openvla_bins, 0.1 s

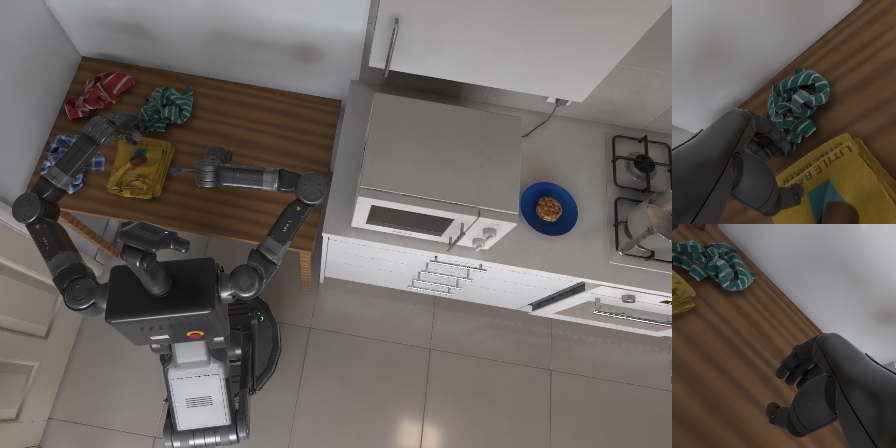R -398 -191 1630, -5 29 96, -1 -96 29, 30, tips 15 24 124, 21 69 125, 4 69 125, -12 69 122, -27 72 109. L -696 -310 1698, -5 34 94, -16 93 -34, 41, tips 15 -19 124, 21 -75 126, 4 -75 126, -12 -76 122, -28 -77 110. Base. Camera 2441, 5 -34 -94

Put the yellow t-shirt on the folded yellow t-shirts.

128 128 128 128 128 128 79 128 128 128 128 128 128 128 128 128 128 128 128 128 128 128 127 129 132 128 128 128 109 128 128 128 128 128 128 128 128 128 128 128 128 128 128 128 128 128 128
